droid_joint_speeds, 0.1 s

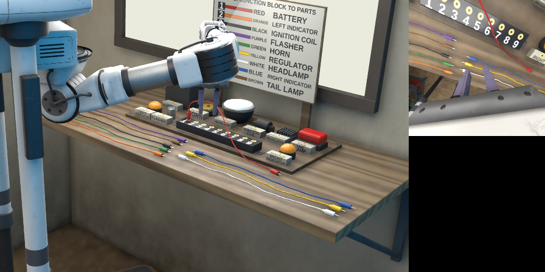R joints 41 107 -89 106 107 -87 9, 703 113 138, -1 0 -100, 83 -56 -1, 29. Torso joints 626. Base. Camera -218 -1372 727, 49 80 -36, 86 -51 5

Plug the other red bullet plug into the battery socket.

[-0.15, 0.05, -0.25, -0.40, -0.05, -0.40, -0.78, 0.74, -0.006, 0.000, 0.000, 0.00]
